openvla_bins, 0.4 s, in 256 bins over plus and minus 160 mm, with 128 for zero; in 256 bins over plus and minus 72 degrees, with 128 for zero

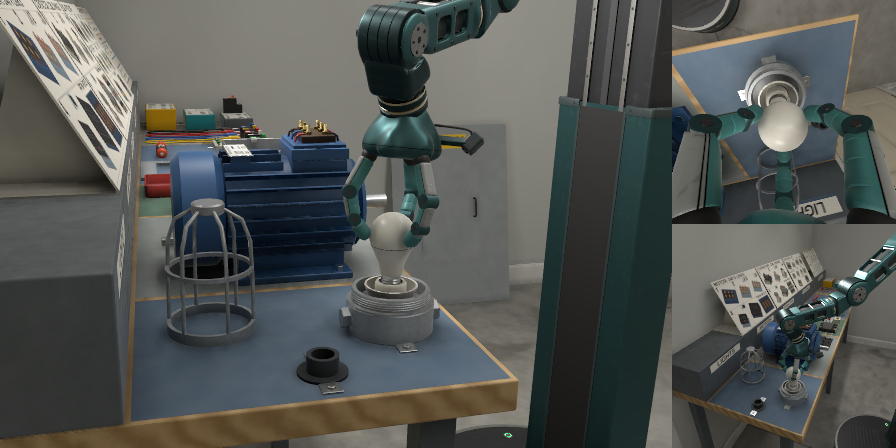R 72 8 914, -9 99 12, -42 7 -90, 54, tips 0 -36 152, 30 17 152, -30 18 152. Base. Camera 387, 2 -96 -27

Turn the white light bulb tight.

128 128 128 126 208 150 68 128 128 128 128 128 128 128 128 128 128 128 128
